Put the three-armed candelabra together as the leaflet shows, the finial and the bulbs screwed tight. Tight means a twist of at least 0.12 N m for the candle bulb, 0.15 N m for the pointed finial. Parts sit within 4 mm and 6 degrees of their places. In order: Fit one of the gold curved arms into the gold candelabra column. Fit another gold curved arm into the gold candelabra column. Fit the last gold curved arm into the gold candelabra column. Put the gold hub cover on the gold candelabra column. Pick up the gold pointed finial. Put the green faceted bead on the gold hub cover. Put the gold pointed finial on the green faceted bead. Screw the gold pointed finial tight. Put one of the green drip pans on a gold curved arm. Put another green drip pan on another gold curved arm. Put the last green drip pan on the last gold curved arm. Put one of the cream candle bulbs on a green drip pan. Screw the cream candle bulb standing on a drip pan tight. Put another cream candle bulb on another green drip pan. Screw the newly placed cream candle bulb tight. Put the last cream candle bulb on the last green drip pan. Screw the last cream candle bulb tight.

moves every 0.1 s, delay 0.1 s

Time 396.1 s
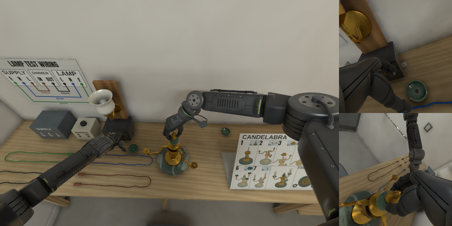C549 R507631335504600499402504482021t513522605i520557605m505555605r492534556l482533550e585560303 L442672348530595507523499403070t512502605i520420605m505420606r492466555l482468550e402604259 E503549

R501498497500541502500t503521493
R501498495500537501500t504520493i499487496m500489496r500500498l501500498e494467503
R500498494499541501500m500490496r500500498e507500497 Le501501501
R500498494500548501500r500500498l500500498e516530492
R500498496501558501500e513545492
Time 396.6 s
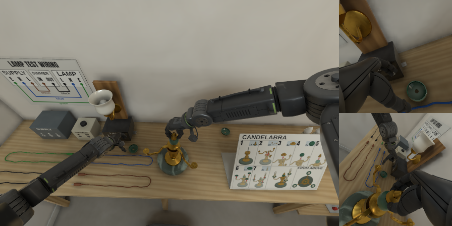C549 R508631334503600497410504543018t510525604i520556605m505555605r492534552l483533547e587546303 L442673348530595506523499403070t512502605i520420605m505420606r492466555l482468550e402604259 E503549

R500498496502566501500t508520493i498489497m500488496r500500498l500500498e499548496
R499497496502572501500e481537504
R498498496502575501500e462519513
R497498496501575501500t508519494i497486496m500487495r500501498l500501499e441489522
R496499496501575500500e417455526
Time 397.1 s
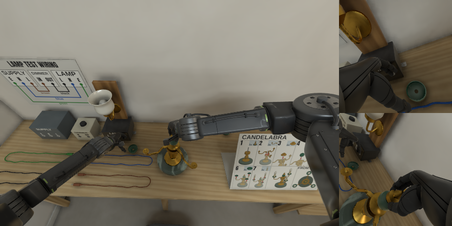C549 R507631334499600496476503597018t510525604i521557605m505556605r492533549l482533545e584561303 L441672348530595507523499403070t512502605i520420605m505420606r492466555l482468550e401604259 E503549

R497498497501575498500e405439520 Le501500503
R498498497501576497500e403443509
R498498498500576497500e410458498
R497497498500576498500t506519493m499489496r499501499l500501499e424475492
R497497499500573499500e435487489
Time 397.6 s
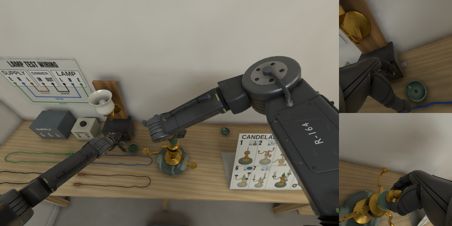C549 R507631334496600500571503570018t513525604i520557606m505555605r492534548l482534544e552543309 L441672348530595507523499403070t512502605i520420605m505420606r492466555l482468550e402604259 E503549

R497498499500567500500e447494488
R497497500500554500500e461497489
R497497500500535500500
hold
hold
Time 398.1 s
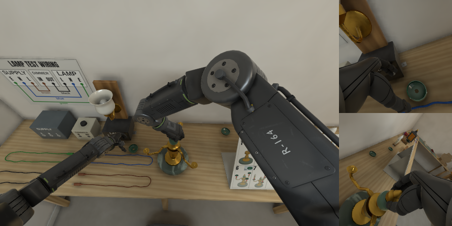C549 R507631334498600502600502493018t514525604i519557606m504554605r491535547l482535543e533539305 L442672349530595507523499403070t512502605i520420605m505420606r492466555l482468550e402604260 E503549

Rt503519493i499485495r500501500
hold
Rt502516494i499487496m501492497
R499498499500495501500t501507498i499495499m500497499
R499498499499487501500t500499500i499500500m499500500r500499500e506497501
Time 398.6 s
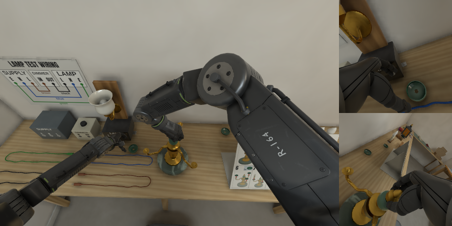C549 R506631334499600503599502487018t513525604i520558606m504555605r491536547l482535543e531540305 L441672349530595507523499403070t512502605i520420605m505420606r492466555l482468550e402604260 E503549

R500498498499470500500t500499500i499501500m499501500e515497504
R501499498499453500500t500498500i500501500m500501500e529500508
R501499497499440500500t500497500i500501500m501502500e542503510
R501499497500433501500t500495500i500503499m501504499e553510511
R500499498501431501500t500492500i500506499m501507499r500499502l500498502e554507508
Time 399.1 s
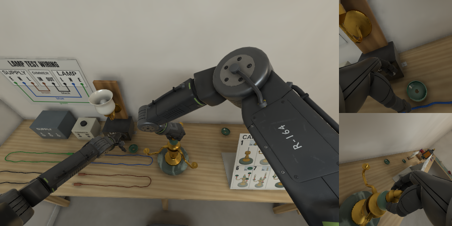C549 R507631334498600501595502530024t513523604i519561606m504558606r491535547l482535543e539539307 L442672349530595507523499403070t512502605i520420605m505420606r492466555l482468550e402604259 E503549

R501499499501430501500i501504499r500499505l500498504e554502504
R501499498501430501500i501501500m501503500r500499504l500499503e556503501
R501499498500430500500t499499500l500500502e568513497
R502499498500430500500r500500502l501500501e570516493 Le502499501
R503499499501430500500i500499500l501500501
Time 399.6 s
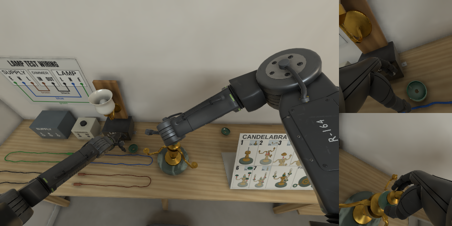C549 R507631334498600498529502596036t513515604i520565605m505564605r492534551l482533546e561540309 L442672348530595507523499403070t512502605i520420605m505420606r492466555l482468550e402603259 E503549

R504499500501429501500r500500502l500500501e555506487
R503500500500430501500r500500502l500500501e545501487
R503500500500434501500l500500501e530497490
R502500500500439502500r500500502l500500501e502479497
R501499500500447502500l500500501
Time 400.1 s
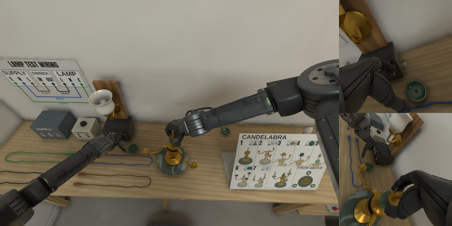C549 R507632333502600496430504572036t512515604i520564605m505564605r492534554l482533548e582543305 L441672348530595507523499403070t512502605i520420605m505420606r492466555l482468550e402604259 E503549

R500497503502465502500l500500501
R501495506503482502500l501500501
hold
hold
hold
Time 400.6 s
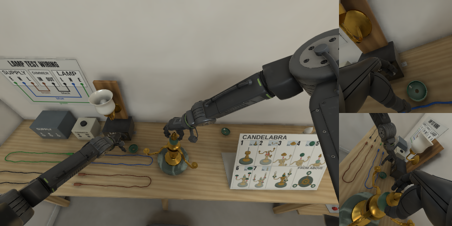C549 R507631334501600498408501539036t512515604i520564605m505564605r492534556l482533549e573530306 L442672348530595507523499403070t512502605i520420605m505420606r492466555l482468550e403604259 E503549

hold
hold
hold
hold
hold
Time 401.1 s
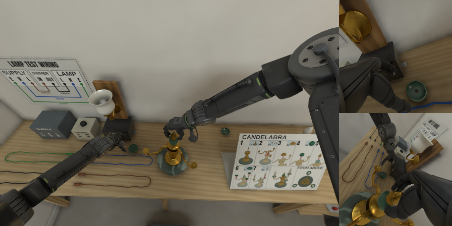C549 R507631335501600498408501539036t512515604i520564605m505564605r492534556l482533549e572530306 L442672348530595507523499403070t512502605i520420605m505420606r492466555l482468550e402604259 E503549

hold
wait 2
Re501503500
R500500498e511511500
Re526524498
R501500497e536537496
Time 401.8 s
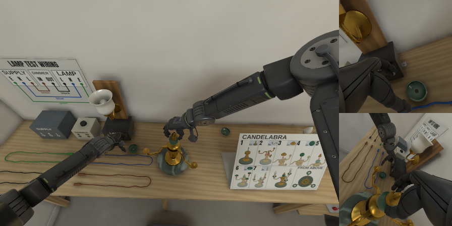C549 R507631335501600498408501539036t512515604i520564605m505564605r492534556l482533549e573531306 L442672348530595507523499403070t512502605i520420605m505420606r492466555l482468550e402604259 E503549

Re540548493
Re539552490
Re534555487
Re529559484
Re520548486
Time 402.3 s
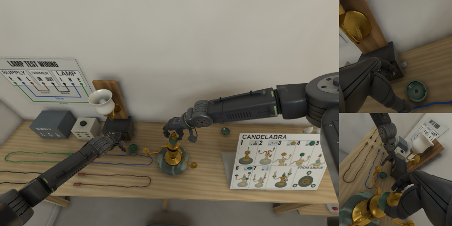C549 R507631334501600498408502539036t512515604i520564605m505564605r492534556l482533549e587548303 L441672348530595507523499403070t512502605i520420605m505420606r492466555l482468550e402604259 E503549

R502500500500501500500
R502500500
hold
hold
hold
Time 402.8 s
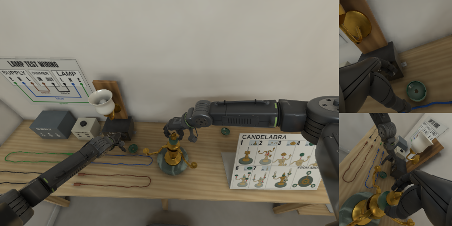C549 R507631334501600498408502539036t512515604i520564605m505564605r492534556l482533549e592560300 L441672348530595507523499403070t512502605i520420605m505420606r492466555l482468550e402604259 E503549

R501499499500490500500
R501498499500478500500
R501498500500464500500
R500498500500453500500
R499498500500446501500
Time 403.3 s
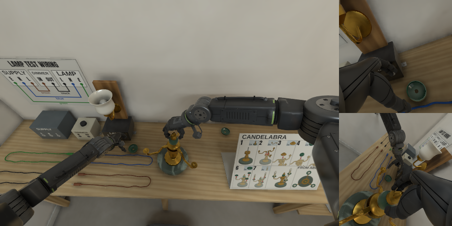C549 R507631335503600498401503515036t512515604i520564605m505564605r492534556l482533549e591561300 L441672349530595507523499403070t512502605i520420605m505420606r492466555l482468550e402604259 E503549

R499499499500444502500
R498499499500448502500
R499499498500455501500
R499498498500469500500
R500499498500483500500
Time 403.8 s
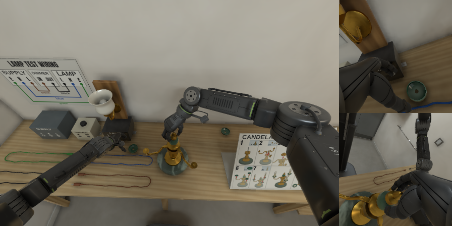C549 R507631335502600499412502452036t512515604i520564605m505564605r492534556l482533549e580568303 L441672348530595507523499403070t512502605i520420605m505420606r492466555l482468550e402604259 E503549

hold
hold
hold
hold
Rt500505500i500495500m500496500
R501499498
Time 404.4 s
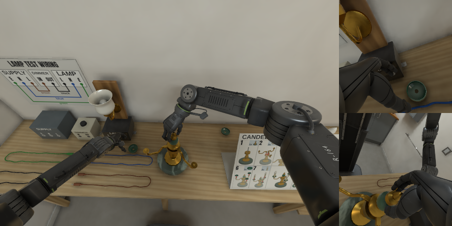C549 R507631335502600500420501439036t512515604i520564605m505564605r492534556l482533549e576569304 L441672348530595507523499403070t512502605i520420605m505420606r492466555l482468550e402604259 E503549

R501499498500501500500i500495500m500496500
Rt500504500i500495500m500496500
Ri500495500m500496500
R501500498500503500500t500499500i500495500m500496500
R501500498500513500500i500499500m500496500e510495498
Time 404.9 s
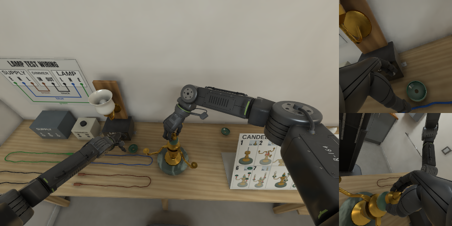C549 R507631335502600500420502440025t512520604i520557605m505558605r492534556l482533549e577568304 L441672348530595507523499403070t512502605i520420605m505420606r492466555l482468550e402604259 E503549

R501500498500526500500m500496500
R502500499500544500500m500495500
R503500498500557500500t501505499i499497499m500499499
R503499498501562500500t502514497i499492498m500495497r500500498l500500499
R503499497501562501500t502521494i498489497m499490496l500500498
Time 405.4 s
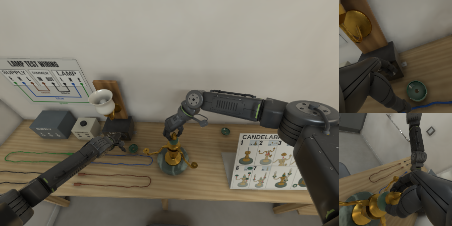C549 R507631335504600499403503477023t512519604i520555605m505555606r492534556l482533549e586566302 L442672348530595507523499403070t512502605i520420605m505420606r492466555l482468550e402604259 E503549

R501499496500561502500t502520494i498487496m499488495r500500497e520492491
R501499495500561503500l501500498e515512489
R500499496500564503500m500487495r500500498l501500498e507530489
R501498497502568502500t503517494r500500498
R500498497502571501500r500500498l500500498
